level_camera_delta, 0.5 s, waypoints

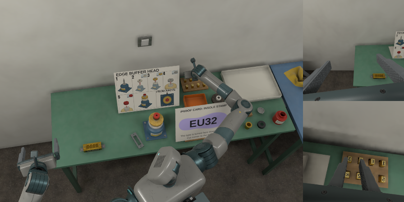R 339 1776 1223, -9 88 46, 98 0 18, 32. L -429 1302 509, -25 58 78, 95 -1 32, 128. Base. Camera 1878, 4 87 50, 100 -4 0

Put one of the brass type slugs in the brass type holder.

R484525520500499499500 L500500499500500500500 B500500500
